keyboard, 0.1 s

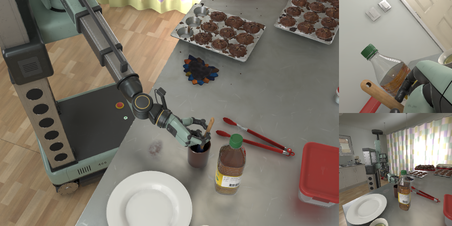R 124 1036 730, 97 21 14, 14 0 -99, 4, tips 18 33 106, 18 60 107, 6 45 63, -10 43 56. Camera 2045, 0 79 61, 100 1 0

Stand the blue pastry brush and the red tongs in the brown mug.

> d1 f5 x4
